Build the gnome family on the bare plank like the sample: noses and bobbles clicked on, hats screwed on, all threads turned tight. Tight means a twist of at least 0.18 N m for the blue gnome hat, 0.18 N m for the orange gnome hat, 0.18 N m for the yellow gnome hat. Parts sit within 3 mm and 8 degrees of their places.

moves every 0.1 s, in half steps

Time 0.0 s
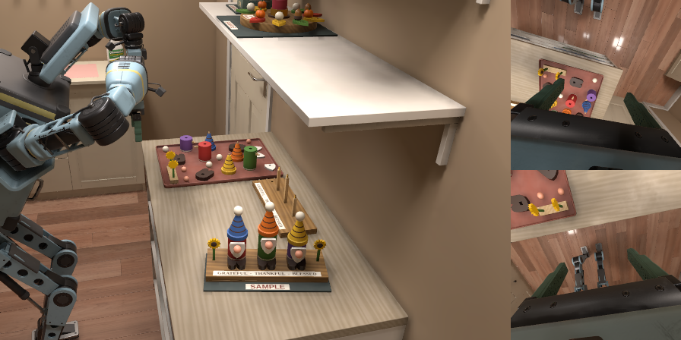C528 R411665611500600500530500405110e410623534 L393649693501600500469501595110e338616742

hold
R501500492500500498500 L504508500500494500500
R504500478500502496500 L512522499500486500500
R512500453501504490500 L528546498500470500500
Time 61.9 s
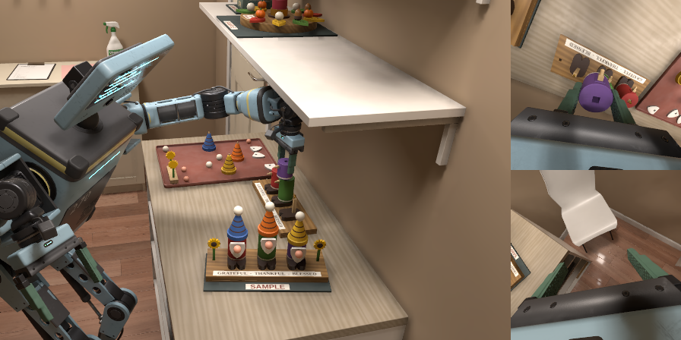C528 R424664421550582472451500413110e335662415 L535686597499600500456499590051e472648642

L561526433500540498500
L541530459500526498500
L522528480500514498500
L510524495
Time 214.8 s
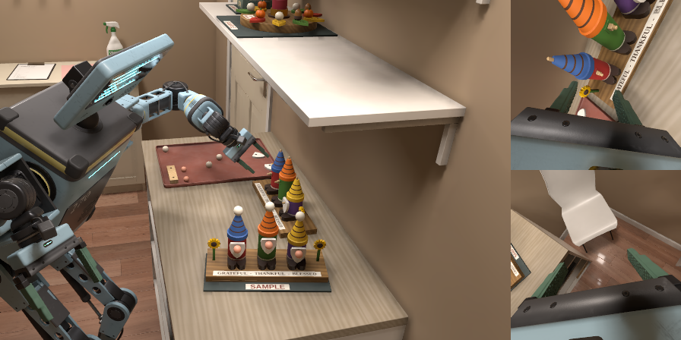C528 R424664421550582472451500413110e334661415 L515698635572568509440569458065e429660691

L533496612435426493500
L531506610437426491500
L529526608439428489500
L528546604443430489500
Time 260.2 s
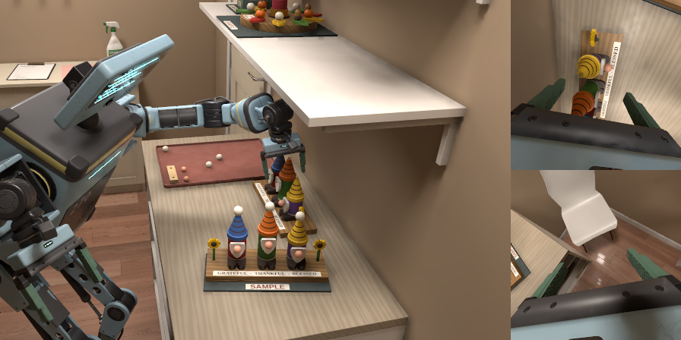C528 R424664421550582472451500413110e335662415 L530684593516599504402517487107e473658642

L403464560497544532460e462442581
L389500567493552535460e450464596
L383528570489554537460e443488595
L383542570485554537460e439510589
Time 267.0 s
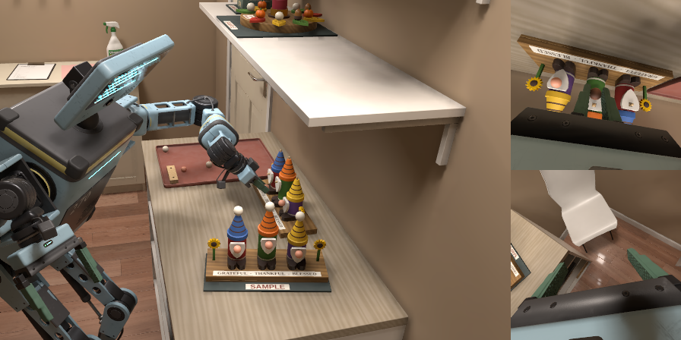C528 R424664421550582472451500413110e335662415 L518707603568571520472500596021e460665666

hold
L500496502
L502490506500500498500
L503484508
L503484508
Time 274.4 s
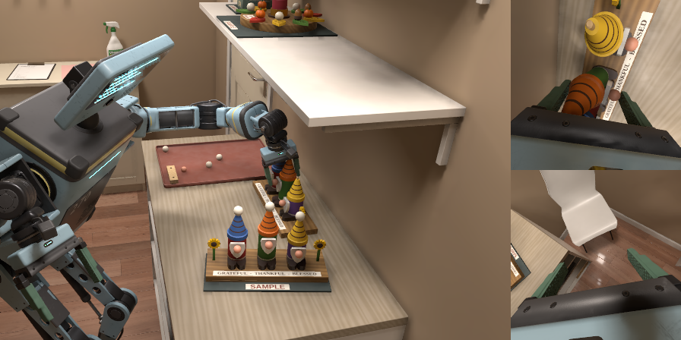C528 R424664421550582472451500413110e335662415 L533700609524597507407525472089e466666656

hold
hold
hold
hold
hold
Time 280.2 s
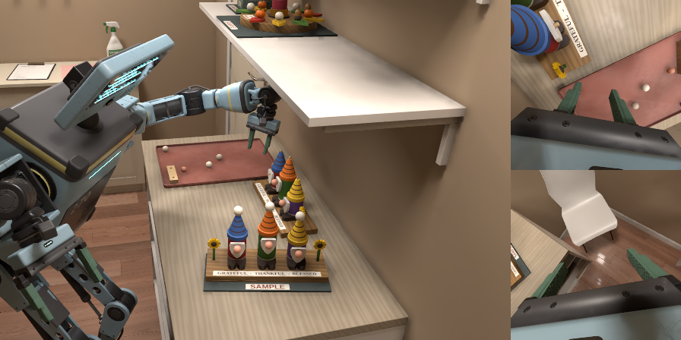C528 R424664421550582472451500413110e335662415 L506698656481598494410485540045e445662681

L359532515476550530500
L359534515472550530500
L359536515468548529500
L359536513466546527500
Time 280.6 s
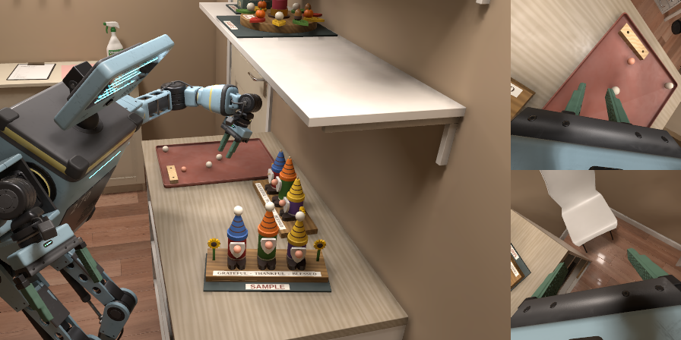C528 R424664421550582472451500413110e334662415 L475705660457589488436480574037e427661692

L361534513464544527500
L369532513462540525500e430474522
L383528511464536523500e437480515
L412520509471526516500
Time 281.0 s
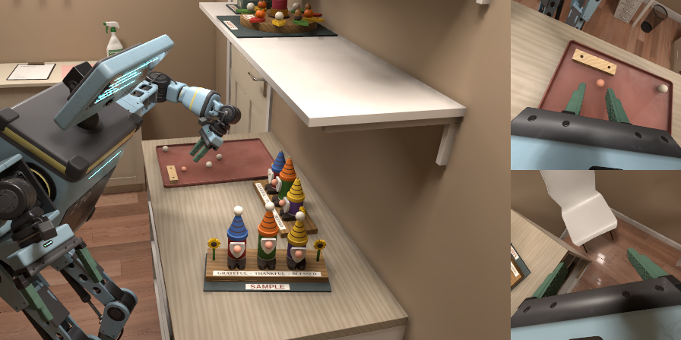C528 R424664421550582472451500413110e335662415 L447712663437576482465493594037e411655697

L444514507481516510500
L474508502
L492502501498502502500
L500500500
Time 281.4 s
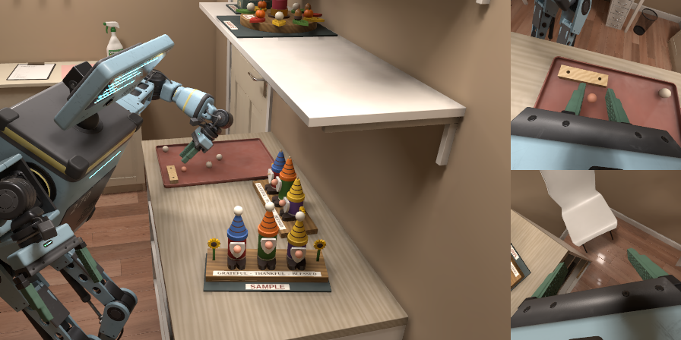C528 R424664421550582472451500413110e335662415 L439714664432571480472500596037e407653698

hold
hold
L500504500
L500510500
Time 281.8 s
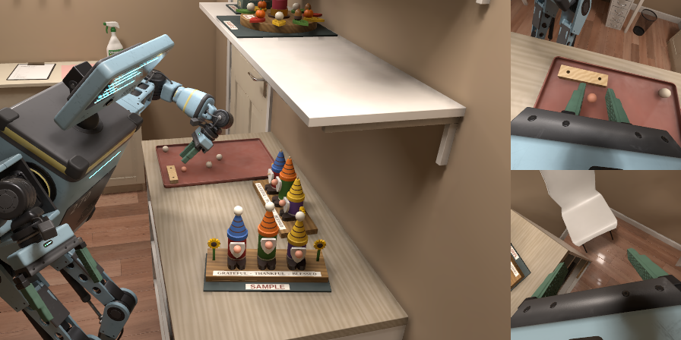C528 R424664421550582472451500413110e335662415 L439714664432571480472500596037e407653698

L500522500
L502534500
L502538498
L500538500
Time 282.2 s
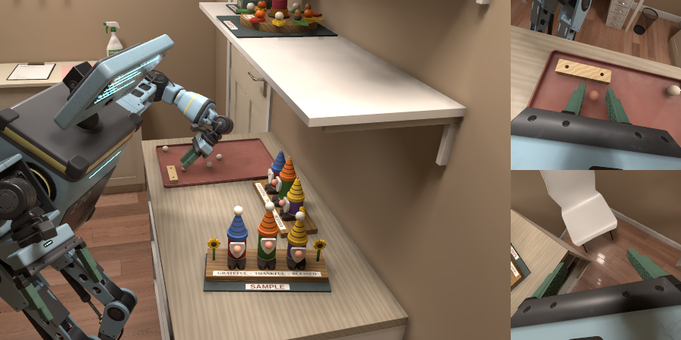C528 R424664421550582472451500413110e335662415 L440721664432571480472500596037e409654697

L498528500
L500518500
L500508500
hold
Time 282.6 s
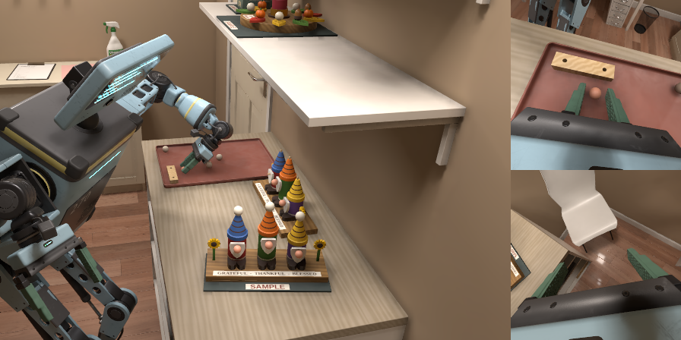C528 R424664421550582472451500413110e335662415 L440725664432571480472500596037e411655697

L500500500500500500475
hold
hold
hold
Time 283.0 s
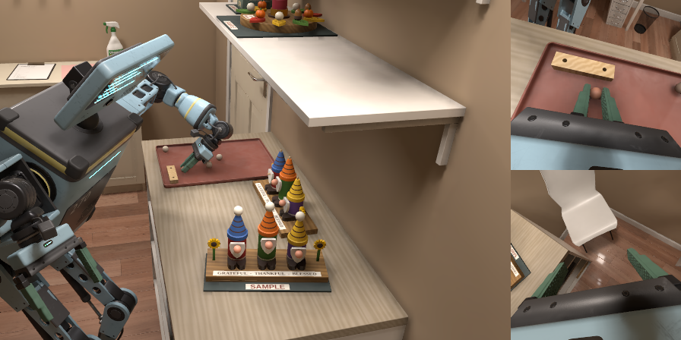C528 R424664421550582472451500413110e335662415 L440725664432571480473500596021e411655697

hold
hold
L504490498502500498500
L511480493504500494500
L531474481507500481500
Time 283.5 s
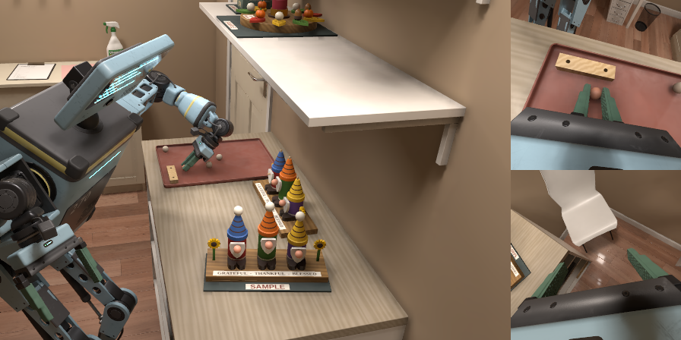C528 R424664421550582472451500413110e335662415 L442722663435574482472499596021e410655697

L554470468509500467500
L576474452514500451500
L594482442517500440500
L603486439519500436500
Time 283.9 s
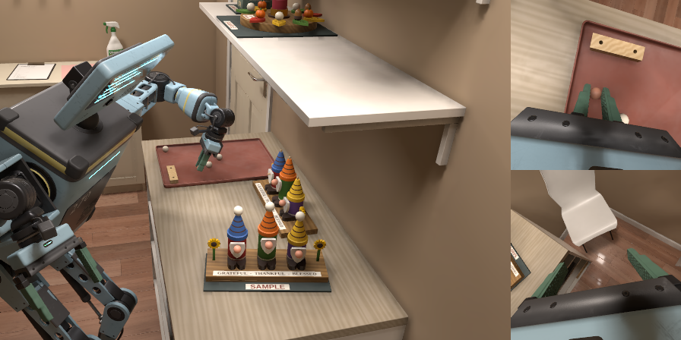C528 R424664421550582472451500413110e335662415 L459717652468594492472499596021e412655697

L605488439519500434500
L605490437519500434500
L605490437519500434500
L607490437519500434500
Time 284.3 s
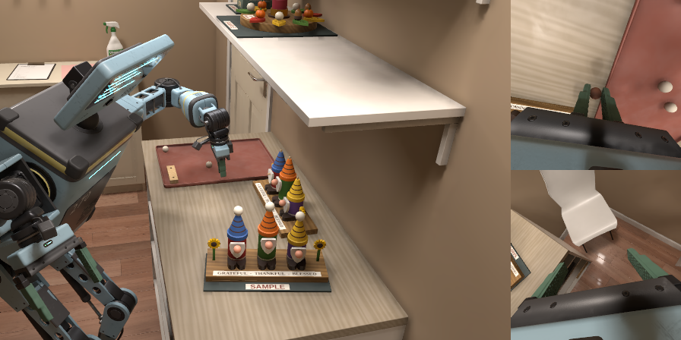C528 R424664421550582472451500413110e335662415 L483714638517598506472499596021e422659694

L605490439519500434500e570530470
L602490442519500436500e573534462
L596488444517500440500e573536456
L579492456514500453500e559532461
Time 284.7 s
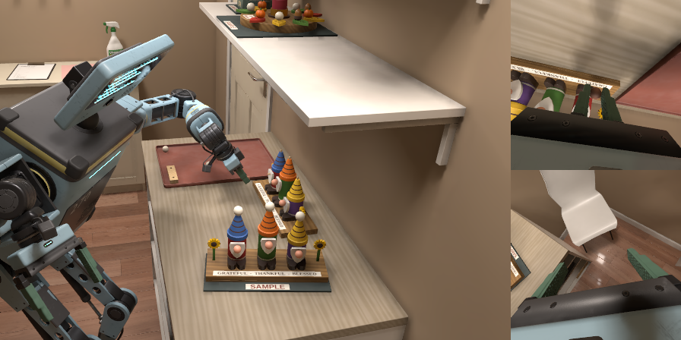C528 R424664421550582472451500413110e335662415 L504711625559579518471500596021e438667686

L562492473511500467500
L541496491507500481500
L524500502
L514502505
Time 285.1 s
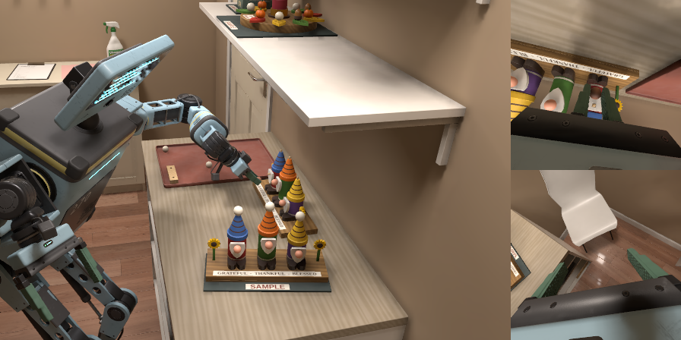C528 R424664421550582472451500413110e335662415 L512710623568571521471500596021e444670681

L508502503
hold
hold
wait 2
L500496502
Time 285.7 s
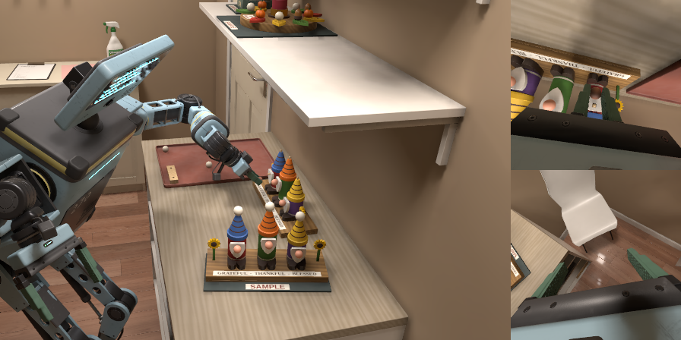C528 R424664421550582472451500413110e335662415 L513711623567571521471500596021e444670681

L500490506500502498500
L501484508
L501480510502502498500
L505486508
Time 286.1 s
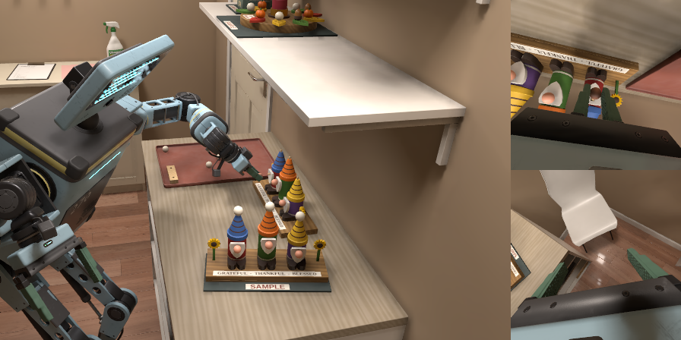C528 R424664421550582472451500413110e335662415 L513707625569570520472499596021e442668683

L508494505500500498500
L512498503
L514498505
L516500505
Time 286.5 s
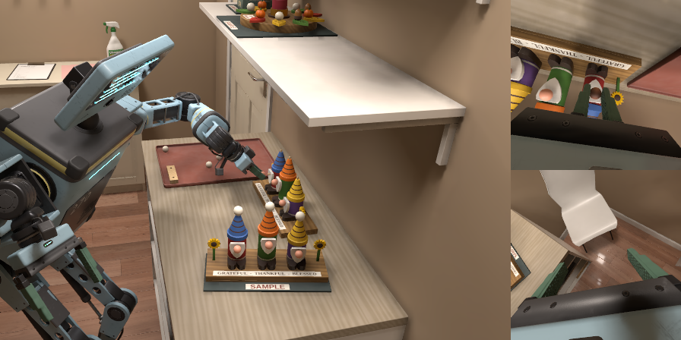C528 R424664421550582472451500413110e335662415 L516707626569569520472500596021e442668683

L516500505
L516500503
L514500503
L510500503
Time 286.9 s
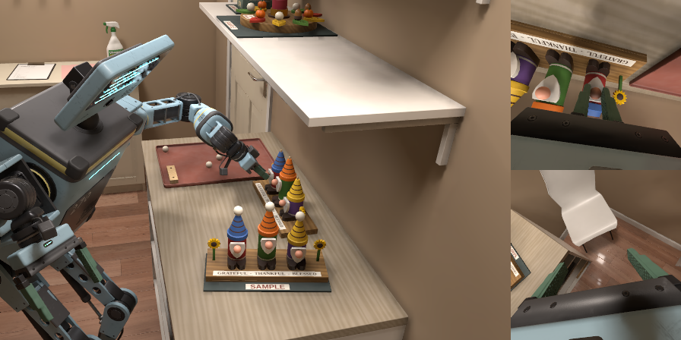C528 R424664421550582472451500413110e335662415 L519706627569569520472500596021e443668682

L506500502
hold
hold
L502500502500500500510
hold
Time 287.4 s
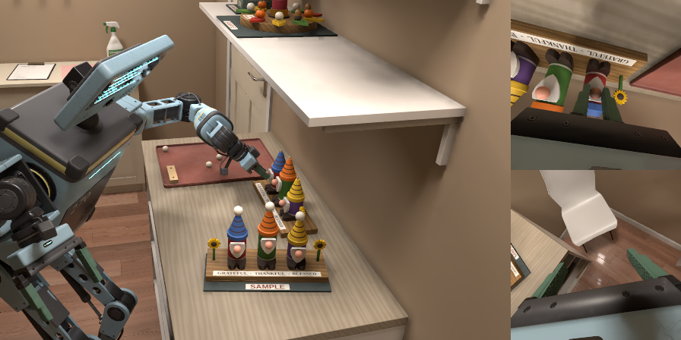C528 R424664421550582472451500413110e335662415 L520706627569570520472500596029e443668682

hold
hold
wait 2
L502488500498498500500
L502472500492492501500
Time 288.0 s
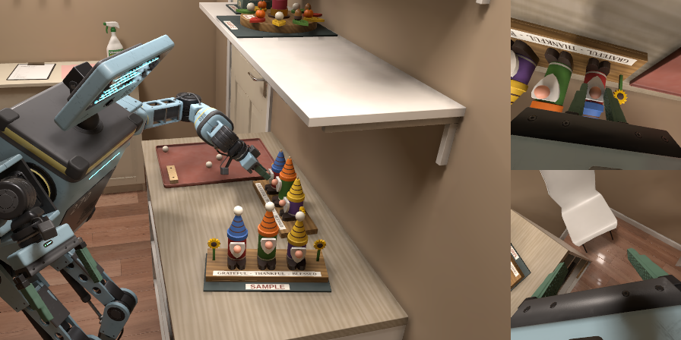C528 R424664421550582472451500413110e335662415 L520705627569570520471501596031e443668682

L504450502480480504500
L506430502466466507540
L508424501455450510540
L510430501447438510540
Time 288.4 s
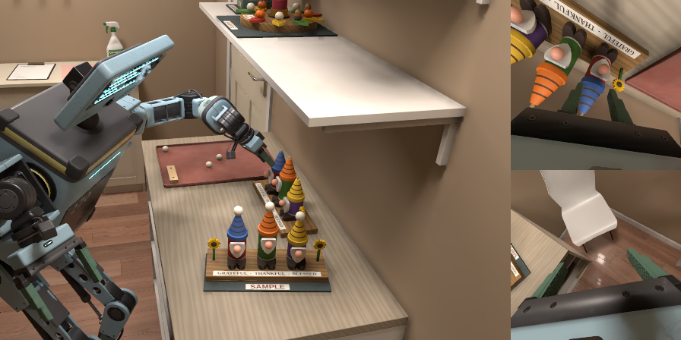C528 R424664421550582472451500413110e335662415 L521692627561577518448521583052e446665680

L510450503445430512540e528484478
L510472503447426514540
L510494501453424516529
L510510501457422517500
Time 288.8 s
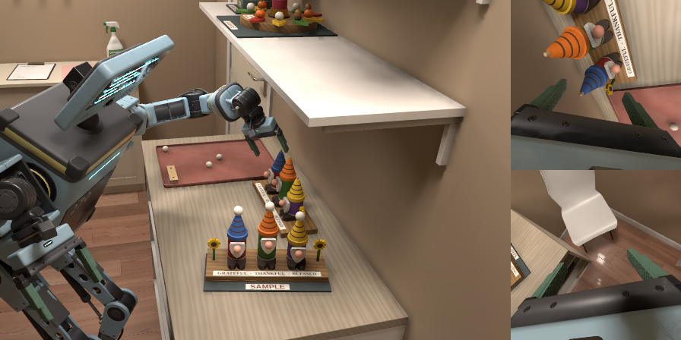C528 R424664421550582472451500413110e335662415 L523685628542590513412537530109e453663674

L508522503463428517500
L506528504471436514500
L504526502481454510500
L502520500491472507500
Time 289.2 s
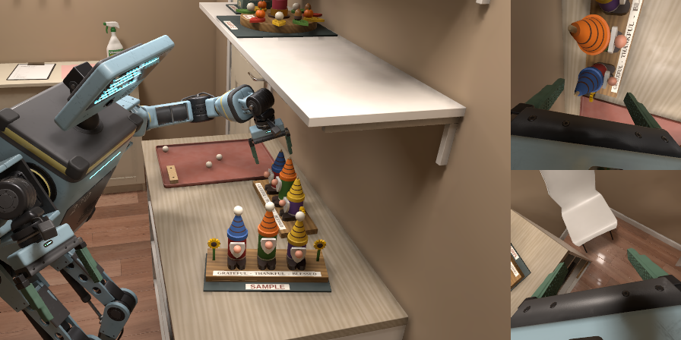C528 R424664421550582472451500413110e335662415 L525690628527596508406528479110e456666671

L502510500496486502500
hold
L500500500
hold
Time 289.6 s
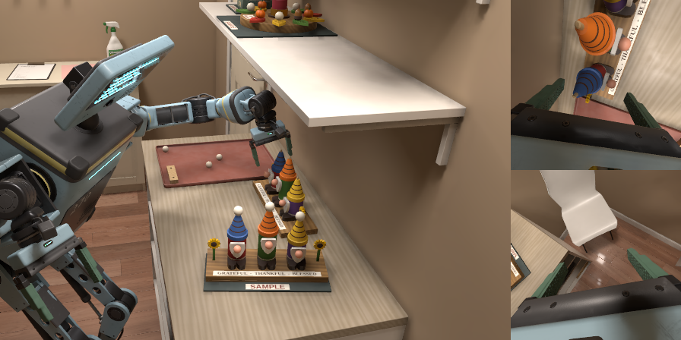C528 R424664421550582472451500413110e335662415 L525692628525597507407526473110e456666670

hold
L498502500
L498506502
L502516502
L506528502
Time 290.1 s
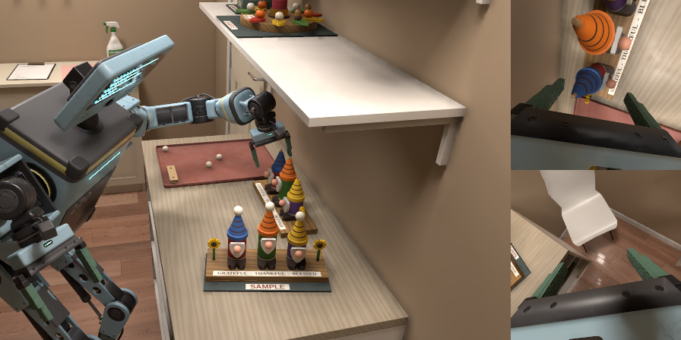C528 R424664421550582472451500413110e335662415 L525693628525596508407526473110e456667671

L508538503
L508540503
L508536503
L508528501
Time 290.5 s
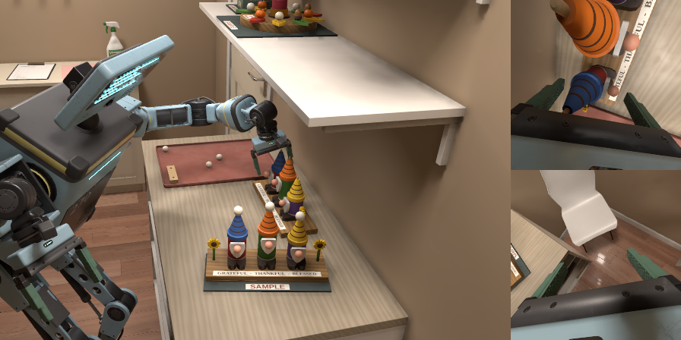C528 R424664421550582472451500413110e335662415 L527701629525596508407526473110e455670671

L504518502
L502508500
hold
L500498500500500500460
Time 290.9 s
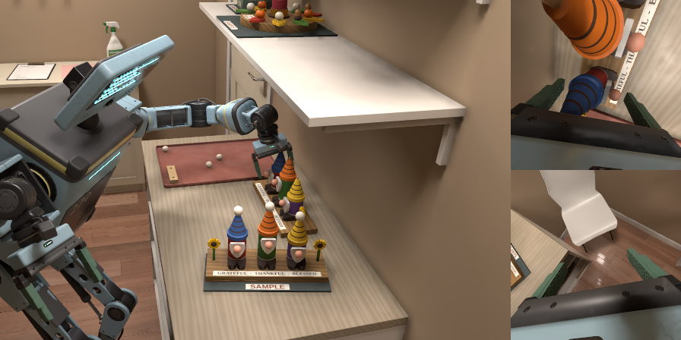C528 R424664421550582472451500413110e335662415 L527704629525596508407526473110e455671671

hold
L500500500
hold
hold
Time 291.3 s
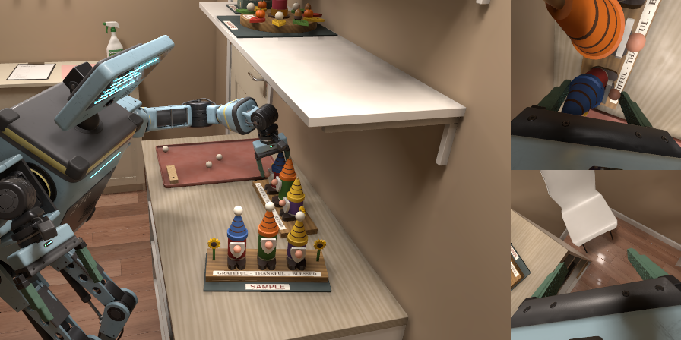C528 R424664421550582472451500413110e335662415 L528704629525597508407526473089e455671671

hold
hold
hold
hold
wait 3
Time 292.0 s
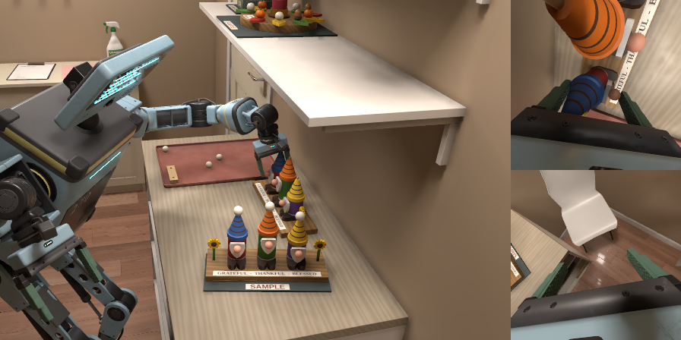C528 R424664421550582472451500413110e335662415 L527704629525597508407526473089e455671671

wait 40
L500500500500500500519
hold
L500500500
hold
